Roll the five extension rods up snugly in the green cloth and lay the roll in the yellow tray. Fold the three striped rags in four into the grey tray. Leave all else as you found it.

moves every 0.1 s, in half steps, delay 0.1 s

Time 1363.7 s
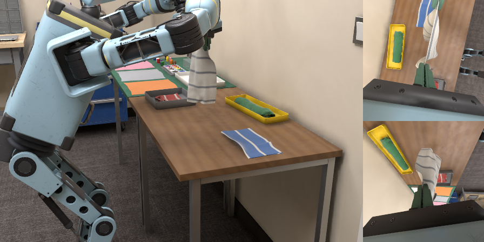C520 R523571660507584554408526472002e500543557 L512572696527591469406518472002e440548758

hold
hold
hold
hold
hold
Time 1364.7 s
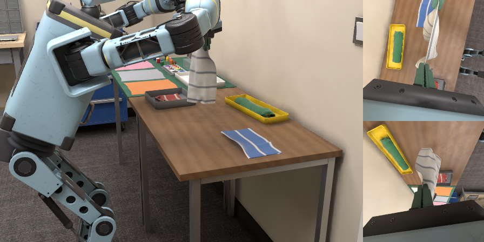C520 R523571660507584554408526472002e500543557 L512572696527591469406518472002e440548758

hold
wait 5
R508500501498500504500 L507500502500498497500
R518500504496502508500 L517500505501498494500
R527500509 L527502509501500494500
R533502510 L533502512
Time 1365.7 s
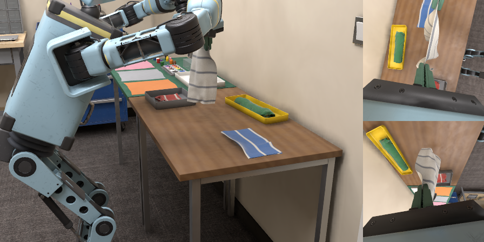C520 R525571660504585553407522472002e501543560 L514572696529591470406521472002e441548757

R537504512499500498500 L537504512502500499500
R541504514499500496500 L541504514502498496500
R545504515 L544506517
R546506517499500496500 L546506517500500497500
R549510517499500496500e503500533 L549508517500500497500
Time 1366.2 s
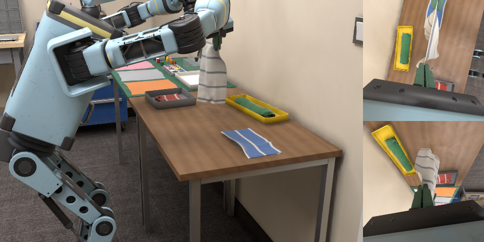C520 R536572664505585552407523472002e502544568 L524573700531590470407523472002e445549753

R551512516499502496500 L550512519502500496500
R549514517499502496500 L549516520502500496500
R548520519499500496500 L548518519502500496500
R540524515501500494500 L540522515502498496500
R531524511501502494500 L531526511502498496500
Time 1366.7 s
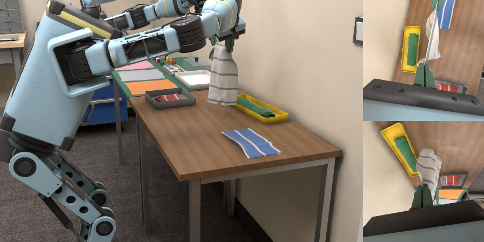C520 R549576669508585551408526472002e503546578 L537577705534590471407526472002e451551747

R522526506501502494500 L521526507501500494500
R514528505501500494500 L514528505501500494500
R508526504502500496500 L508526504501500494500
R504524502502500496500 L504524502
R498522497502500496500 L496522498500500497500
